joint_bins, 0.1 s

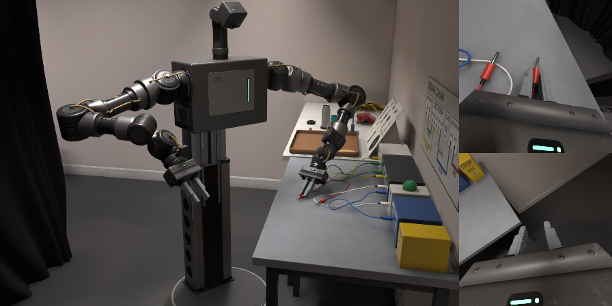R joints 51 76 -61 129 -41 -31 -78, 512 -355 1023, 69 25 -68, 34 -94 1, 34. L joints 54 66 -114 121 -3 -5 -139, 329 220 835, 21 -72 -66, -96 -29 0, 13. Torso joints 806. Base. Camera 1611 -926 1551, -81 50 -30, 53 85 -2

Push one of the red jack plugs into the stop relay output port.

128 128 128 128 128 128 128 80 128 128 128 128 128 128 128 0 128 128 128 128
